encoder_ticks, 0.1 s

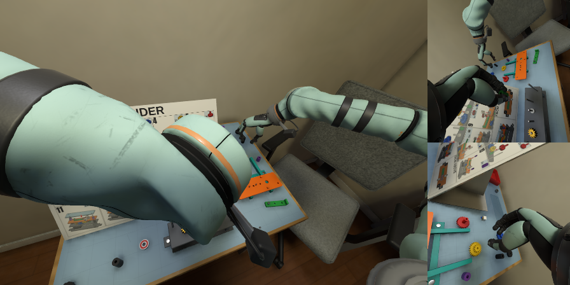R joints 78 97 -65 107 124 -52 -7, 544 -322 113, 0 0 -100, 70 71 0, 20, tips 13 23 104, 20 56 105, 5 55 105. L joints 141 33 -87 121 96 -68 100, 357 -131 202, 2 2 -100, -66 75 0, 4, tips 11 -29 104, 19 -44 105, 6 -47 106. Torso joints 120. Base. Head -21 29. Camera 236 -36 482, 63 -32 -71, -35 -93 11
2938,3147,1309,3269,3462,1456,1969,20,13,23,104,20,56,105,5,55,105,3648,2419,1062,3429,3144,1279,3183,4,11,-29,104,19,-44,105,6,-47,106,120,0,0,2048,1805,2380

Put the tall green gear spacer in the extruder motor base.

2939,3147,1309,3269,3462,1456,1969,20,13,23,104,20,56,105,5,55,105,3619,2373,1032,3442,3058,1280,3257,0,14,-45,99,18,-36,103,4,-38,101,119,0,0,2048,1805,2380
